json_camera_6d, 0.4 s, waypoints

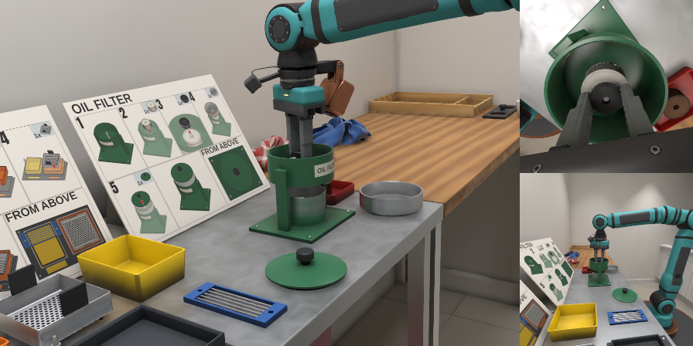R 76 -43 1075, 6 96 28, -45 -22 86, 32. Camera 401, -6 -96 -27
{"arm": {"position": [0.076, -0.043, 1.075], "rotation": [-0.889, 0.180, -0.420, -0.453, -0.219, 0.864], "gripper": 0.032}}

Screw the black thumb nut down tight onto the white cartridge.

{"arm": {"position": [0.075, -0.042, 1.075], "rotation": [-0.898, -0.060, 0.436, 0.435, -0.271, 0.859], "gripper": 0.000}}
